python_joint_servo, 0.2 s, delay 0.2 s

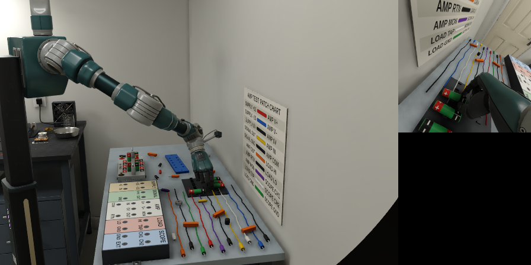R joints 45 48 -73 69 37 -87 151, 505 -441 23, 18 -9 -98, -47 -88 -1, 6, tips 15 32 124, 15 63 125, 7 44 72, -10 40 64, -21 39 57. Torso joints 892. Base. Camera -447 -1554 627, 61 75 -26, 78 -63 -1
arm.servo_j([0.779, 0.839, -1.269, 1.197, 0.648, -1.527, 2.636])
arm.gripper.move(0.006)
arm.move_thumb(0.015, 0.032, 0.124)
arm.move_index(0.015, 0.063, 0.125)
arm.move_middle(0.007, 0.044, 0.072)
arm.move_ring(-0.010, 0.040, 0.064)
arm.move_little(-0.021, 0.039, 0.057)
torso.move(0.892)
base.move(0.000, 0.000, 0.000)

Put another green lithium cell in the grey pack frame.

arm.servo_j([0.775, 0.888, -1.260, 1.303, 0.578, -1.540, 2.732])
arm.gripper.move(0.004)
arm.move_thumb(0.015, 0.034, 0.124)
arm.move_index(0.015, 0.061, 0.125)
arm.move_middle(0.006, 0.044, 0.072)
